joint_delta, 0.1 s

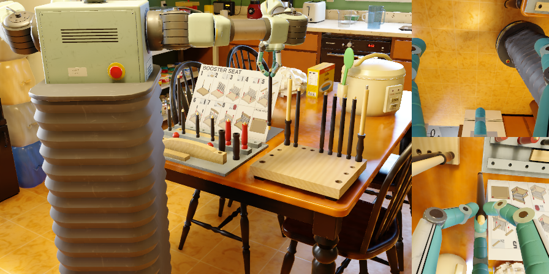R joints 78 75 -71 86 -134 119 120, 446 -540 314, 0 0 -100, 86 51 0, 7, tips 0 -11 145, 11 6 145, -10 6 145. L joints 114 43 -98 91 -114 122 -83, 511 253 465, 0 0 -100, 0 -100 0, 142, tips 0 82 147, 71 -41 147, -71 -41 147. Torso joints 471. Base. Camera -1241 -329 712, 93 2 -36, 2 -100 -2

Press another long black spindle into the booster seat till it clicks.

R490569498450516482414512t500522486i472483477m528484477 L500500500499500500500500 B500500500
